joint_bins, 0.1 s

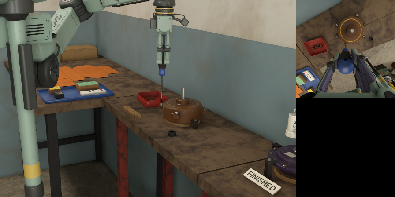R joints -37 116 72 103 60 102 -28, 630 -157 1025, -2 1 -100, -71 -70 0, 31. Torso joints 603. Base. Camera -400 -1068 1282, 69 66 -28, 69 -72 0

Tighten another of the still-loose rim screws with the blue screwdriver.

127 129 128 127 127 128 85 46 126 128 128 128
